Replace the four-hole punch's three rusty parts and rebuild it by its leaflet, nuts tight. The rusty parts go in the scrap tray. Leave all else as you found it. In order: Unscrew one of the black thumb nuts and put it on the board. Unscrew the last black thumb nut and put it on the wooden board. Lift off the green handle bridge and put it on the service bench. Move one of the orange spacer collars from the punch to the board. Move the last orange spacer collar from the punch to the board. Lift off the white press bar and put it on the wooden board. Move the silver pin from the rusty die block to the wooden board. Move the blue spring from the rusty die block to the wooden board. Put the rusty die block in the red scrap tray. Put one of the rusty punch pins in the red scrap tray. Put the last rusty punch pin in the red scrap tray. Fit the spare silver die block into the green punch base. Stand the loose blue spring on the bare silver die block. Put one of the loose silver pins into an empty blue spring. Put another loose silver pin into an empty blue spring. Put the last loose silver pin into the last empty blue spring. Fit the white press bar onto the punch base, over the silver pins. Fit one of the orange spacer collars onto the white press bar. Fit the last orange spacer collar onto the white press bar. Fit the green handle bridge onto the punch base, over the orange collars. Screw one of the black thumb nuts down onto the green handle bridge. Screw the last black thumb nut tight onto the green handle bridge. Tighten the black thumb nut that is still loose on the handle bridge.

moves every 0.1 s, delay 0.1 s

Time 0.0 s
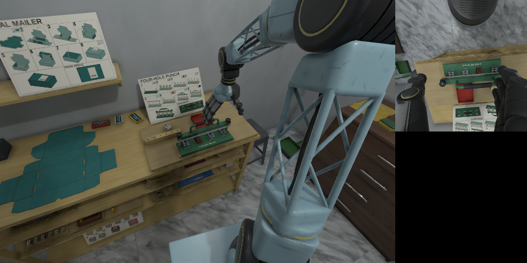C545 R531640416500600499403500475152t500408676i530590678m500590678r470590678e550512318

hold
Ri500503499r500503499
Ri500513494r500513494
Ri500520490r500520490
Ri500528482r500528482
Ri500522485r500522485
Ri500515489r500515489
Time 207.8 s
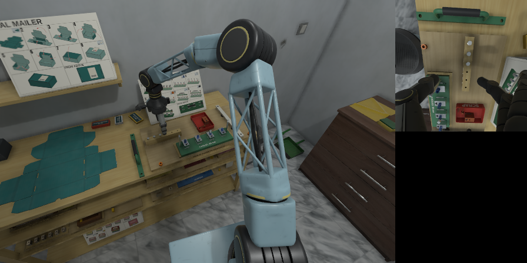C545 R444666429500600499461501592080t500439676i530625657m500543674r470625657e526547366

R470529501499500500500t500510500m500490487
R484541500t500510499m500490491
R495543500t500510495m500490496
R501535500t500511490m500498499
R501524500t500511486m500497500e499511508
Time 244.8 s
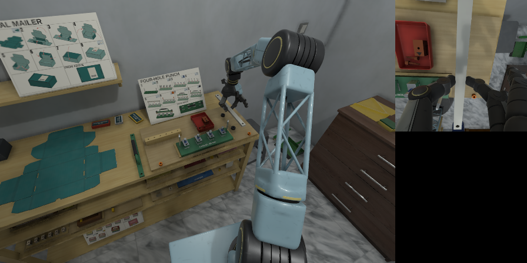C545 R548668469504600503591495541017t500477675i530603673m500517678r470602673e559546364

R470496470500472500500
R471497470500468500500i500496502r500498500
R472496470499467500500e506487485
R472497471499466500500r500498501
R473497471499466500500r500497501
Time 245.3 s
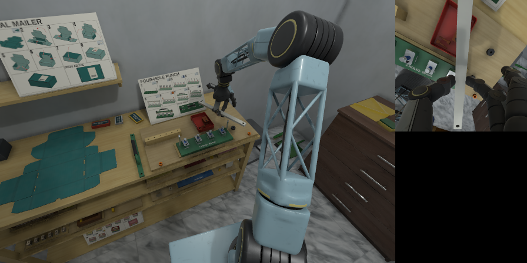C545 R532666452503600504555495584017t500477675i530596676m500517678r470597675e560536354

R472497470499467500500
R472496471500467501500
R472497471499466501500e508494490
R474498472499467500500e508496492
R475500474499469500500e506497494
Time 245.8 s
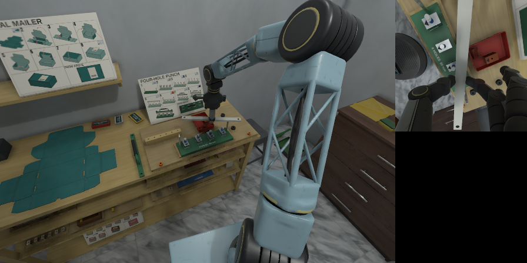C545 R516665437500600504492496600017t500477675i530595677m500517678r470594676e562531348

R483505482500476500500e506501500
R492510491500485501500e506505505
R498508498499493501500
hold
hold
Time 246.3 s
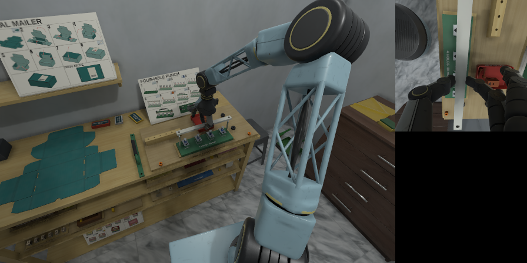C545 R510668430498600504461496592017t500477675i530595677m500517678r470594676e564533348

hold
hold
hold
hold
R500500500
R501502501
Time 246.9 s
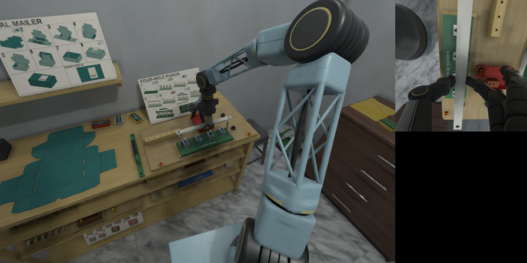C545 R510668430498600504461496592017t500477675i530595677m500517678r470594676e564533349

R501504502
R500505501
R500505500
R500505500
R500505500
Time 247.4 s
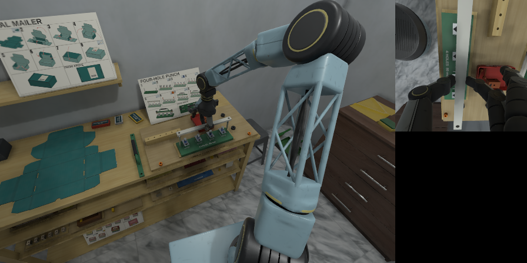C545 R510671431498600504461496592017t500477675i530595677m500517678r470594676e564534350

R499505499
R500504499
R500504500
R500505500
R500505500
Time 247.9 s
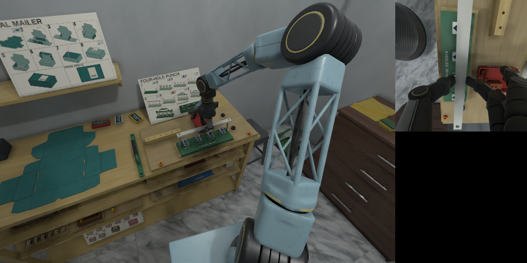C545 R510674431498600504461496592017t500477675i530595677m500517677r470594676e564535352

R500505500
R500505500
R500505500
R500505500
R501504500m500466483
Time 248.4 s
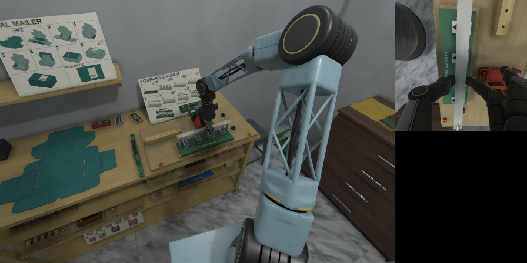C545 R510677431498600504461496592017t500477675i530595677m500517678r470594676e563537353

R501504500
R501505500
R500505500
R501505500
R501505500
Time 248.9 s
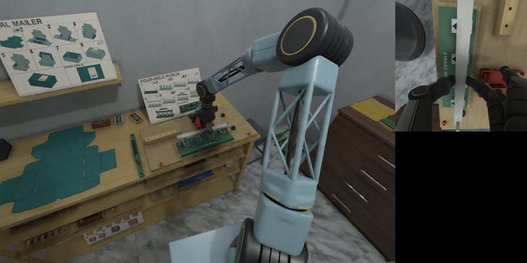C545 R510680431498600503461496592017t500477675i530595677m500518678r470594676e563538355

R500504500
R500503500
hold
hold
R500501500499500500500t500515494m500478491
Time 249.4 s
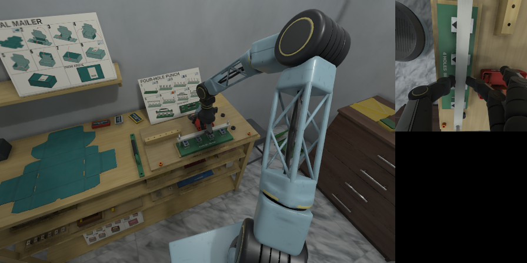C545 R510682431498600504461496592017t500477675i530595677m500518678r470594676e563538356

Rt500503499m500496499
R500502500t500499500m500501500
hold
Rt500499500
R500500500t500499500m500500499
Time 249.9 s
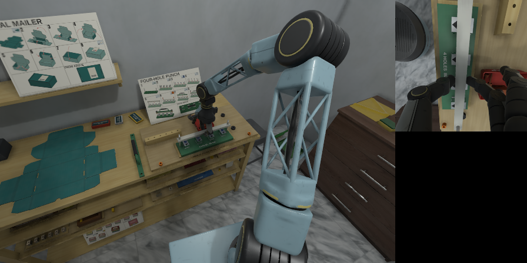C545 R510682431498600503461497592021t500475675i530595677m500520678r470594676e563539356

R500496500t500496500m500503500
R500492500t500494500i500513493m500507500r500513493
R501484500t500494500i500517491m500507500r500520489e506494492
R504476501t500497500i500517490m500504500
R519472504t500500501i500515489r500515490
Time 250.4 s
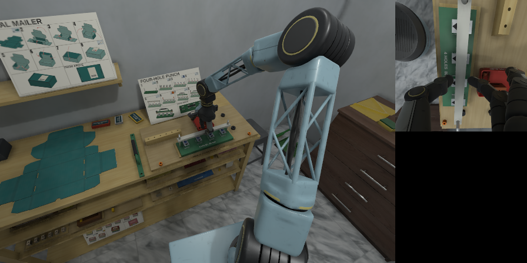C545 R511675431498600503461497592034t500469675i530610669m500527678r470611667e565536353

R534474506t500502500i500512491r500512491
R547483508i500511491r500510492
R553492510500500500500i500507494e528500489
R554496511r500503497
R555496511500500500500i500505496
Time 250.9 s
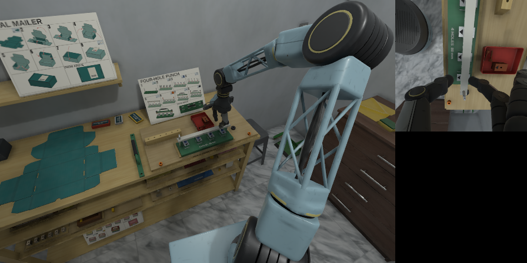C545 R535667435498600503461496592032t500471676i530621661m500527678r470623658e577534345

R554496510i500505496r500501499
R554496511e524506493
R555496511i500501499e525507494
R555497511e523508494
R553500510e522509496
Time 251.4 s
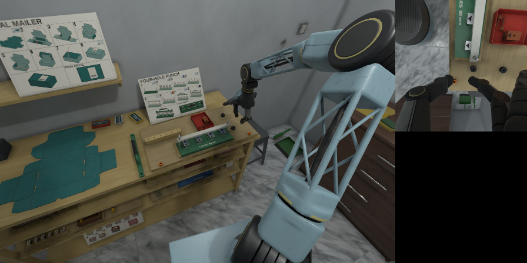C545 R565665441497600503461496592032t500471676i530624658m500527678r470625657e590537341

R550506509501500499500e521512499
R535524507e517516507
R518543504e512521515
R506552502e508523520
R501551500e505522520
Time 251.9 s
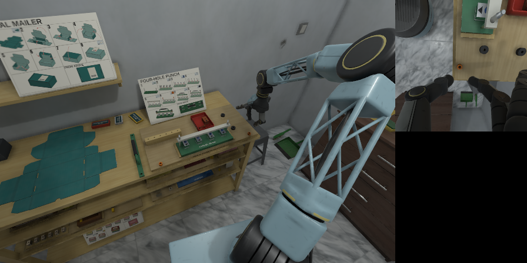C545 R582681444498600503461496592032t500471676i530623658m500527678r470625657e599547346

R499539499e502517516
R498526500e501511511
R498512499
R500504499
hold
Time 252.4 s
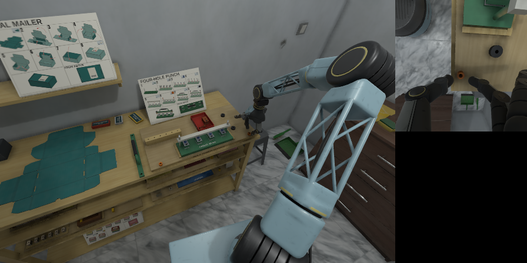C545 R582694444498600504461496592032t500471676i530623658m500527678r470624657e600553352

hold
R499500500
hold
hold
hold
R500506500t500503500m500497500
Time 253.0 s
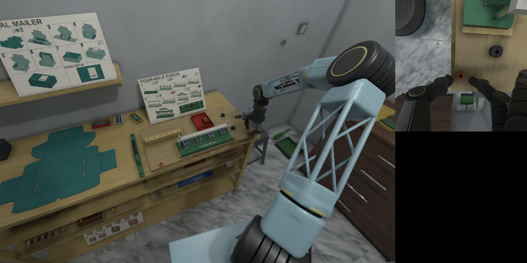C545 R581694444498600504461496592032t500471676i530623658m500527678r470624657e600553352

R500512500t500504500m500495500
R499514501t500504500
R499511500t500504500m500495500
R500506500t500504500m500495500
Rt500504500m500495500
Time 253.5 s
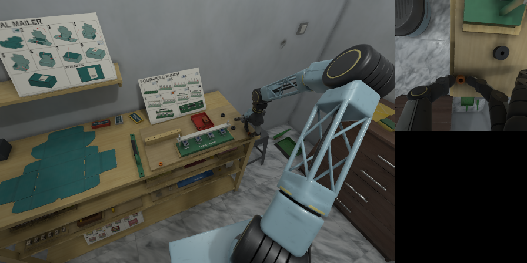C545 R581700444498600504461496592021t500476676i530623658m500521678r470624657e600556354

Rt500504500m500495500
Rt500504500m500495500
Rt500501500i500501499m500496499r500500501
Rt500504498i500499501m500491496r500496503
R500499499t500508497i500494505m500486494r500493506
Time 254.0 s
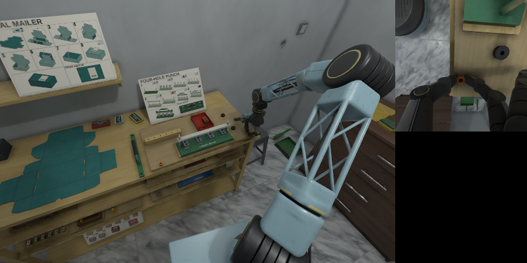C545 R581699444498600504461496592016t500478676i530623659m500518678r470624657e600556354

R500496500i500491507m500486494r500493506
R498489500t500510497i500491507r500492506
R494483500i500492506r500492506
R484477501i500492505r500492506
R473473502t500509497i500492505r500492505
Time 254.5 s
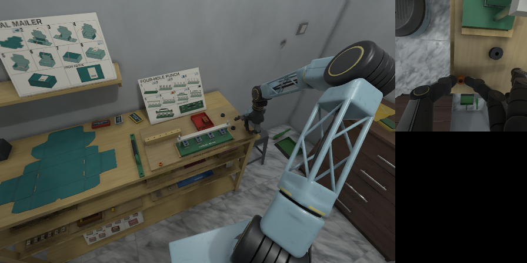C545 R578693444498600504461495592014t500479676i530611668m500517677r470612667e598552352

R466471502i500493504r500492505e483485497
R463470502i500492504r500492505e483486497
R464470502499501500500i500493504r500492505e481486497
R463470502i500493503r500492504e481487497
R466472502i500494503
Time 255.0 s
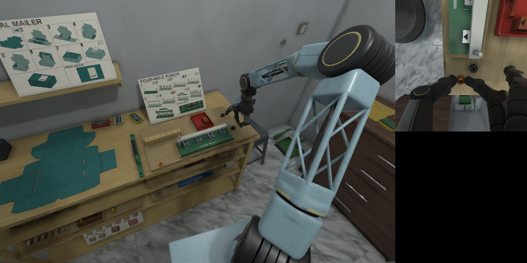C545 R559676445499600504462496592014t500479676i530600674m500517677r470600674e588543350

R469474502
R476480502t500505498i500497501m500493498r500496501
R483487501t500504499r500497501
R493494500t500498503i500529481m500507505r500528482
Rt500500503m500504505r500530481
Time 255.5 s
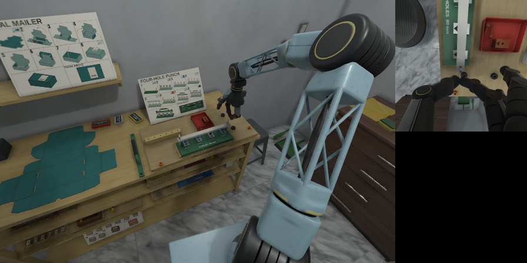C545 R547667446499600503462496592000t500486674i530600674m500507674r470600674e581539349

Rt500501502m500503504
R500500500t500504500m500498501
Rt500502501m500498501r500504496
Rt500487506m500513505
Rt500464510m500533508
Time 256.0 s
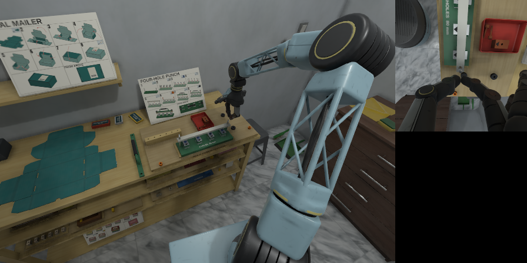C545 R547667446498600503462496592002t500485677i530624657m500511680r470622659e581539349

Rt500436504m500563503r500504496
Rt500434496m500567496
Rt500451492
Rt500472492m500527493
Rt500489496
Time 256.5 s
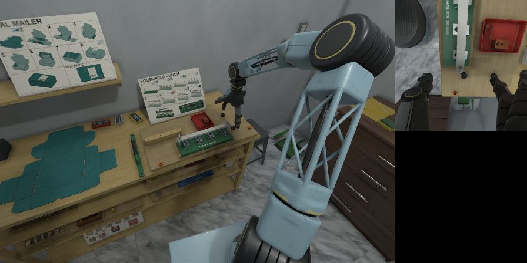C545 R547667446498600503462496592149t500414679i530624657m500586680r470622659e581539349

Rt500493497
R500499500t500498498m500499499r500503497
R500495500t500503498m500495499
R502492500t500507499m500491500
R507494502t500509500m500490500
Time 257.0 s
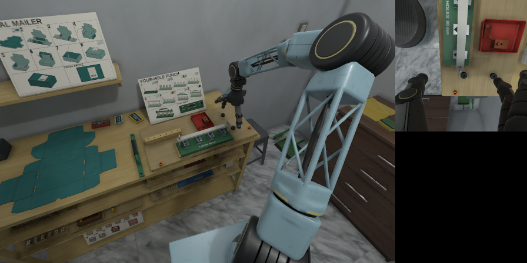C545 R548665446499600504461496592147t500414676i530624657m500584678r470621660e581538348

R514501505t500510500m500490500
R525517508t500509500m500490500
R533530510499500499500t500507499m500490499
R536536512t500506499m500489499
R535537512499500500500t500506500m500489500e520527516
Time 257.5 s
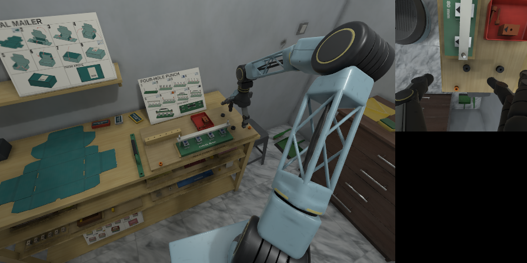C545 R562675451499600502461498592119t500426676i530624657m500568678r470621660e587546353

R536537511499500500500t500507500m500489500e521529515
R537536512t500508500m500489500e518528514
R535535512500500499500t500509500m500488500e516528513
R532532510t500509500m500488500e514526511
R524524507t500509500m500488495e510519508
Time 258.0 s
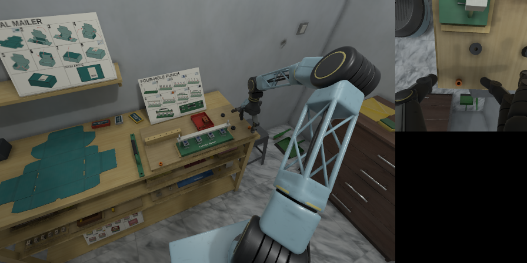C545 R581695456499600500461500592092t500436676i530624657m500551678r470621660e597562361

R515514504500500499500t500509500m500488490e506512505
R506506502t500509500m500489485
Rt500509500m500490487
Rt500509499m500490492
R500499499t500510494m500496496
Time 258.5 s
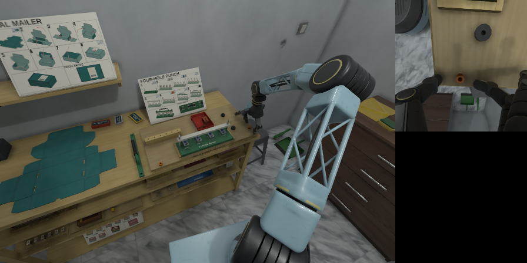C545 R585699458500600500461500592062t500448676i530624657m500533661r470621660e599566362

Rt500511489m500498499
Rt500511485m500498500
Rt500511486m500498500
Rt500510491m500498500
Rt500503501m500497499r500503497
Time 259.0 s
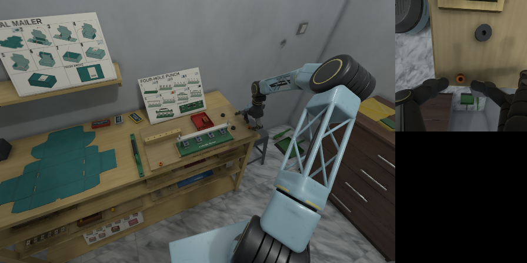C545 R585699458500600500461500592041t500465659i530624657m500529660r470621660e599565362

Rt500495504m500499500
Rt500497500
Rt500501497r500504496
Rt500504497
hold
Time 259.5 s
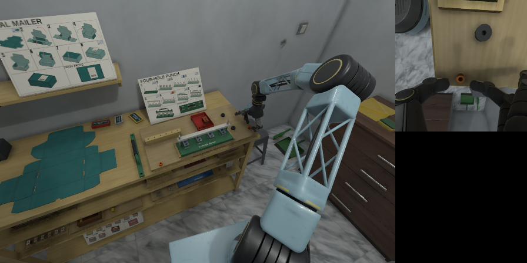C545 R585699458500600500461500592040t500465658i530624657m500528660r470620661e599565362

Rt500503500
Rt500503500r500503497
hold
R500501500m500498500r500505495
R499506500t500505500m500495500
R499511500m500495500
R499513500500499500500t500505500m500495500
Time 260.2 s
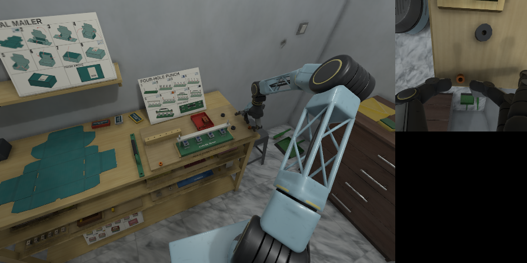C545 R585700458500600500461500592032t500470658i530624657m500526660r470619662e599567363

R499511500m500495500
R499506500t500503500m500495500
Rt500503500m500495500
Rt500504500m500495500
Rt500504500m500495500
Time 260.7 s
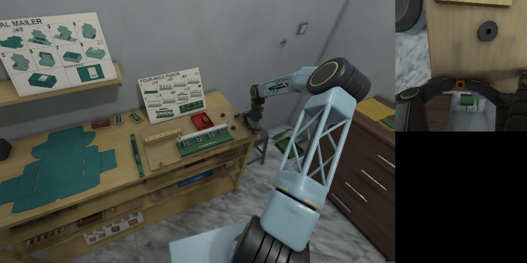C545 R585704458500600500460500592020t500475658i530624657m500519660r470619662e599568364

Rt500504500m500495500
Rt500500499m500498499
Rt500502498i500496503m500495497r500503497
Rt500504497i500493506m500492495r500499501
Ri500493506r500495504
Rt500506498i500492506m500491496r500493505
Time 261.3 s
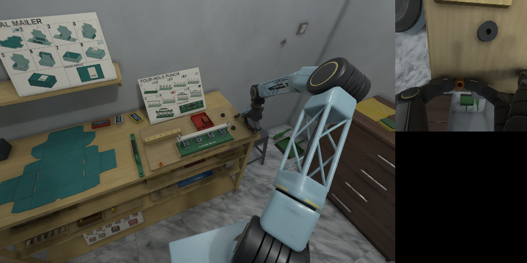C545 R585704458500600500460500592015t500477657i530620661m500515660r470618663e599568364

R500498499500500500500t500505499i500492506m500492497r500492506
R499496499t500505498i500492506r500492506
R497490499t500505498i500492505r500492505
R493483498i500492505m500491496
R482476494t500504498i500492505m500493496r500497502
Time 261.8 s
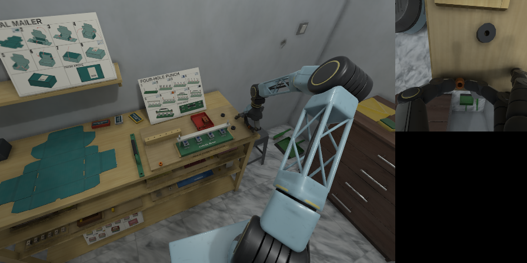C545 R584701457500600500461500592015t500477657i530609669m500515660r470608670e598565362

R470472491i500492505r500494503
R462471489i500492505r500493504e484476491
R461470488i500494503m500492496r500496502e484477491
R462470488t500505498r500496502e482477490
R461470488m500491496r500496502e481478491
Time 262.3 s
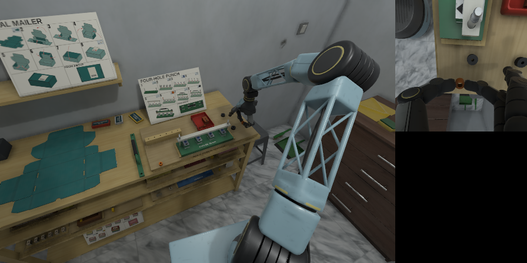C545 R566685452500600501461499592015t500477657i530599675m500515660r470602673e589551357

R462472488i500498501e482480491
R466474490i500497501r500497501e484482492
R473480492e488487494
R482487495r500498501
R492494497r500498501
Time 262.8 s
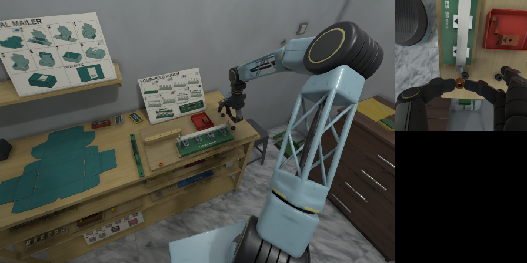C545 R548672447500600501461500592015t500477657i530595676m500515660r470597675e581543353

hold
hold
hold
hold
hold
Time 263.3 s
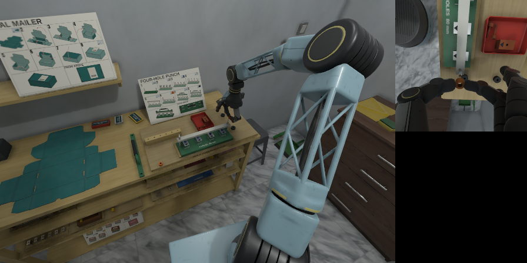C545 R547671447500600500461500592015t500477657i530595676m500515660r470595676e581542353

hold
R499500500
R497501499
R495503498
R495503498
R496502498
R497502499
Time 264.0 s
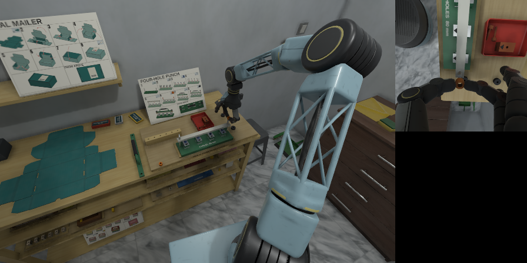C545 R545672446500600500461500592015t500477657i530595676m500515660r470595676e580542353

R498502499
R499503500
R500504500
R500505500
R500506500
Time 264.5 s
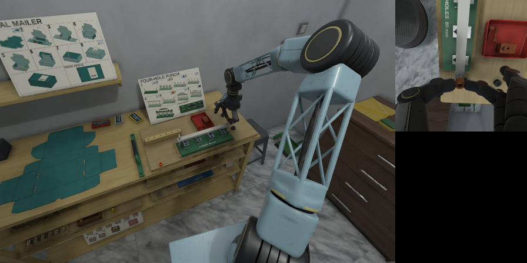C545 R545675446500600500461500592015t500477657i530595676m500515660r470595676e580543354

R500506500
R501505500
R501505499
R500506499
R500506500
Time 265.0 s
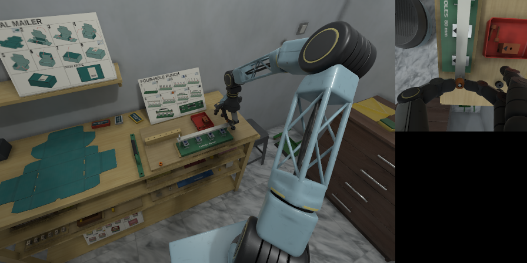C545 R545678446500600500461500592015t500477657i530595676m500515660r470595676e580544356

R500506500
R500505500
R500505500
R500505500
R499506500
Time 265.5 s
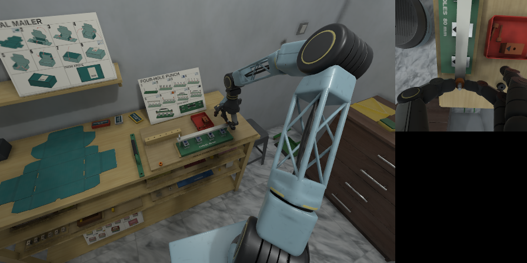C545 R545681446500600500461500592015t500477657i530595676m500515660r470595676e580546357

R499505500
R500503500
hold
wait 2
Rt500502499m500495497
R500501500t500499500m500499500
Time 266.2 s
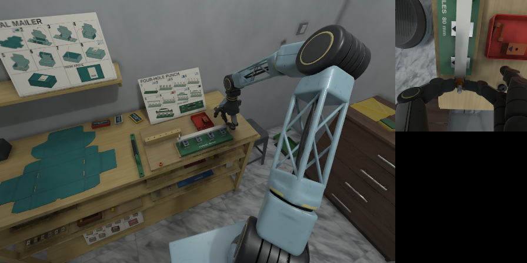C545 R545682446500600500461500592015t500477657i530595676m500515660r470595676e580546358

Rm500501500
hold
Rt500499500m500501500
R500499500m500501500
R500495500t500495500i500502499m500505500r500502499
R500489500t500491500i500515492m500512499r500515492
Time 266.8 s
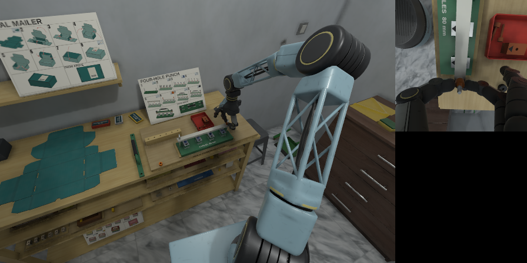C545 R545682446500600500461500592019t500475657i530595676m500517660r470595676e579546357

R500482499t500488501i500520489m500513499r500522487e502494493
R500477500t500493501i500522486m500510500r500522485
R500473500t500498500i500516489
R500472500i500511491r500509492
R500482500t500502500r500506495
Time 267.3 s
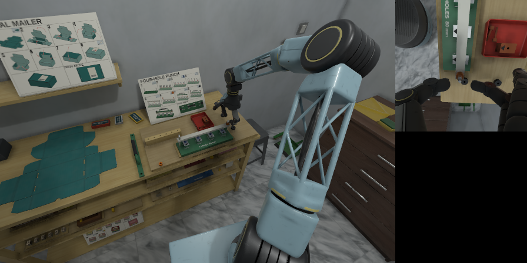C545 R545670446500600501461499592041t500466658i530620661m500531660r470619661e579540352

R500494500
Ri500502498r500502498
Rr500501499
R500500500
Rt500493507m500507507
Rt500478517m500525517
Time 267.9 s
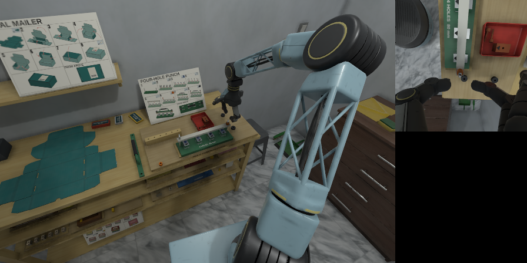C545 R545667446500600500461500592040t500467658i530625657m500531660r470624657e579540351

Rt500456520m500546519
Rt500449512m500550510
Rt500460503m500535502
Rt500477497m500517498
hold
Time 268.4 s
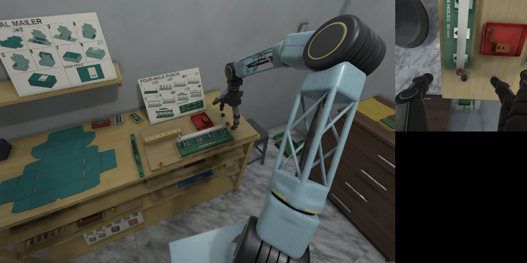C545 R545667446500600500461500592152t500412678i530625657m500588679r470624657e579540351

hold
R500496500t500500499m500498500
R499492499t500504500m500494500
R495488496t500508500m500491500
R488488492t500510500m500490500
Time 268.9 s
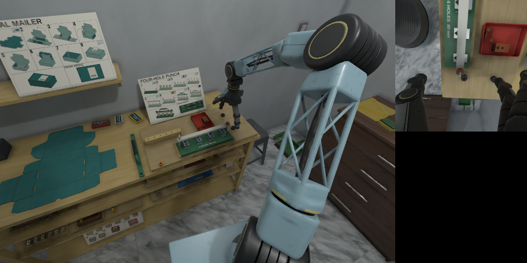C545 R544665445500600500461500592152t500411676i530625657m500586678r470624657e578538350

R475496485t500511500m500490500e491491494
R463504477t500509500m500490500e486491495
R456508473500500500500t500507500m500489500e482491496
R455509473t500506499m500489499e481491497
R456509473t500506499m500489500e480491497
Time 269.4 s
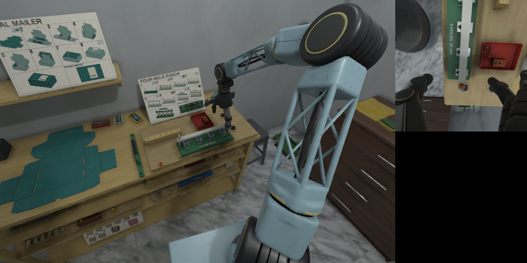C545 R527665435500600501461499592122t500424677i530625657m500570678r470624657e570533347

R457509472500500501500t500507499m500489500e480492498
R456508472t500508500m500489500e480493498
R456508473t500508500m500488500e479495499
R456509473t500509500m500488500e478496500
R456509473501500501500t500509500m500488500e477496501
